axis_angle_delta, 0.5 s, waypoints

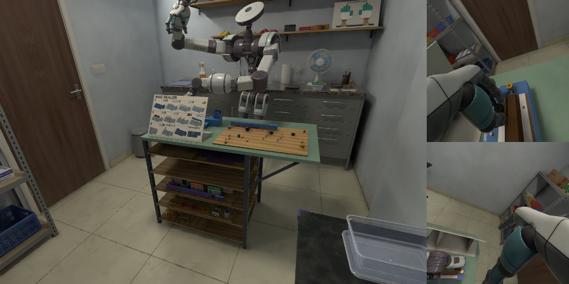R 650 -220 1494, 0 0 -100, 100 0 0, 119, tips 21 -14 152, 30 130 154, 6 130 155. L 699 -171 918, 0 1 -100, -68 73 1, 24, tips 22 -33 153, 33 -76 154, 9 -79 154. Base. Camera 1834 1043 1395, -70 -58 -41, -63 78 -4

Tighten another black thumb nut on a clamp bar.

right position: 0.0 -0.1 0.0; rotation: -0.61 -0.54 -0.58 0.1; thumb: 0.0 0.0 0.0
left position: -0.2 -0.1 0.0; rotation: 0.01 -0.01 1.00 52.8; gripper: 2.4; thumb: 0.0 -0.2 0.0; index: 0.0 -0.4 0.0; middle: 0.0 -0.2 0.1
base: 0.0 0.0 0.0
